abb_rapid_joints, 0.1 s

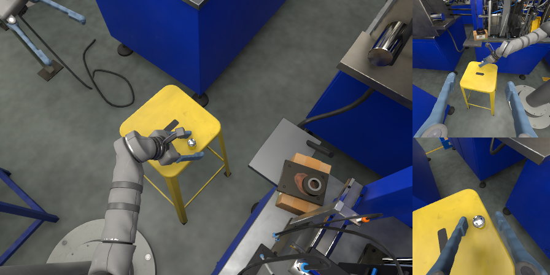R joints 27 -3 -46 66 3 -80 -92, 636 -21 674, 64 -16 -75, -25 -97 0, 70. L joints 28 66 -27 92 -82 80 -105, 535 330 966, 26 -80 -55, -96 -18 -20, 124. Camera 434 -286 1541, 27 27 -92, 71 -71 0
T_ROB_R: MoveAbsJ [27.2,-3.3,-45.7,66.1,2.5,-79.5,-91.9], vmax, fine, tool0;
T_ROB_R: g_MoveTo 69.7;
T_ROB_L: MoveAbsJ [28.3,66.5,-26.8,92.2,-81.7,79.9,-105.0], vmax, fine, tool0;
T_ROB_L: g_MoveTo 124.0;

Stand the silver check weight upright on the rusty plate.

T_ROB_R: MoveAbsJ [27.3,-3.5,-45.7,65.9,2.5,-79.5,-91.8], vmax, fine, tool0;
T_ROB_R: g_MoveTo 29.7;
